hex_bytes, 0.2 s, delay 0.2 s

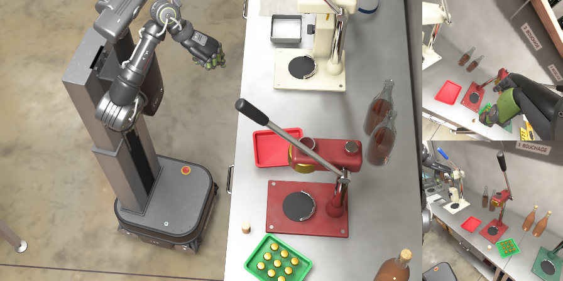R -109 1341 1030, -1 100 -9, 96 -2 -28, 39, tips 16 13 114, 17 88 112, 6 50 70, -12 46 63, -26 44 58. Camera 1916, -7 86 50, 100 8 0

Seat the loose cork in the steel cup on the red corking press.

73E8A7A117C36F77C587F7F777480A7F88697F0800801814800802811800800800
